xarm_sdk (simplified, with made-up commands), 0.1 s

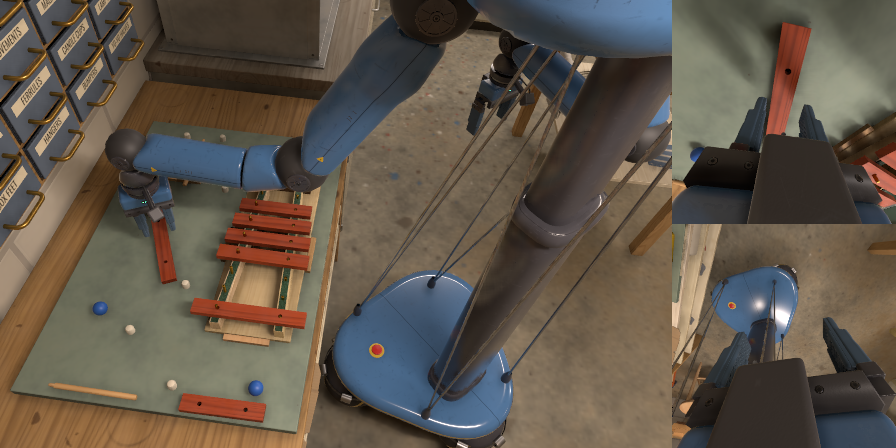R 196 -223 126, 0 0 -100, -7 -100 0, 94. L 424 561 63, -1 -1 -100, -32 -95 1, 44. Base. Camera -307 695 930, 46 -41 -79, -62 -79 4
right.set_servo_cartesian([195.9, -223.1, 126.5, 179.8, -0.1, -4.1])
right.set_gripper_position(850)
left.set_servo_cartesian([423.6, 560.7, 63.0, 179.4, 0.5, -18.5])
left.set_gripper_position(396)
base.move(0.0, 0.0, 0.0)

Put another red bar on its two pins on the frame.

right.set_servo_cartesian([195.1, -223.2, 126.6, 179.8, -0.1, -4.1])
left.set_servo_cartesian([424.9, 561.4, 60.7, 179.6, 0.1, -18.6])
base.move(-0.1, 0.1, 0.0)
